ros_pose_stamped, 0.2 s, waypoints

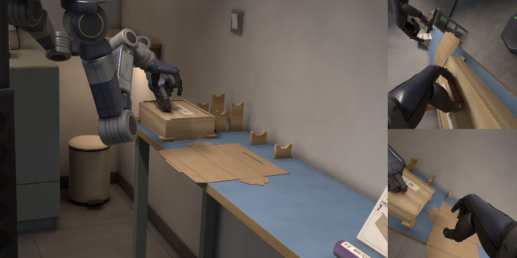R 449 -95 181, 25 -7 -97, 93 -25 26, 30, tips 15 15 124, 15 77 125, 6 43 74, -10 40 66, -21 39 60. L 568 106 92, 34 -14 -93, 35 94 -1, 68, tips 16 -6 125, 23 -82 126, 7 -95 126, -10 -43 56, -22 -42 51. Base. Camera -668 -1626 580, 60 75 -26, 79 -61 5
right_pose: {position: {x: 0.4493, y: -0.0955, z: 0.1815}, orientation: {x: 0.786, y: 0.604, z: 0.079, w: 0.104}}
right_gripper: {position: 0.0302}
right_thumb: {thumb_x: 0.0150, thumb_y: 0.0152, thumb_z: 0.1241}
right_index: {index_x: 0.0150, index_y: 0.0775, index_z: 0.1252}
right_middle: {middle_x: 0.0062, middle_y: 0.0434, middle_z: 0.0740}
right_ring: {ring_x: -0.0101, ring_y: 0.0404, ring_z: 0.0660}
right_little: {little_x: -0.0211, little_y: 0.0394, little_z: 0.0595}
left_pose: {position: {x: 0.5677, y: 0.1064, z: 0.0920}, orientation: {x: 0.175, y: 0.966, z: -0.040, w: 0.184}}
left_gripper: {position: 0.0676}
left_thumb: {thumb_x: 0.0161, thumb_y: -0.0057, thumb_z: 0.1255}
left_index: {index_x: 0.0233, index_y: -0.0821, index_z: 0.1263}
left_middle: {middle_x: 0.0066, middle_y: -0.0946, middle_z: 0.1256}
left_ring: {ring_x: -0.0099, ring_y: -0.0431, ring_z: 0.0558}
left_little: {little_x: -0.0219, little_y: -0.0419, little_z: 0.0509}
base: {forward: 0.0000, left: 0.0000, turn_left: 0.000}

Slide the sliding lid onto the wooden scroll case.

right_pose: {position: {x: 0.4495, y: -0.0957, z: 0.1813}, orientation: {x: 0.786, y: 0.604, z: 0.079, w: 0.104}}
right_gripper: {position: 0.0305}
right_thumb: {thumb_x: 0.0148, thumb_y: 0.0147, thumb_z: 0.1241}
right_index: {index_x: 0.0149, index_y: 0.0774, index_z: 0.1252}
right_middle: {middle_x: 0.0062, middle_y: 0.0434, middle_z: 0.0741}
right_ring: {ring_x: -0.0101, ring_y: 0.0404, ring_z: 0.0661}
right_little: {little_x: -0.0216, little_y: 0.0394, little_z: 0.0595}
left_pose: {position: {x: 0.5683, y: 0.1062, z: 0.0923}, orientation: {x: 0.174, y: 0.966, z: -0.040, w: 0.186}}
left_gripper: {position: 0.0655}
left_thumb: {thumb_x: 0.0156, thumb_y: -0.0047, thumb_z: 0.1254}
left_index: {index_x: 0.0233, index_y: -0.0831, index_z: 0.1263}
left_middle: {middle_x: 0.0066, middle_y: -0.0947, middle_z: 0.1256}
left_ring: {ring_x: -0.0100, ring_y: -0.0433, ring_z: 0.0557}
left_little: {little_x: -0.0214, little_y: -0.0415, little_z: 0.0512}
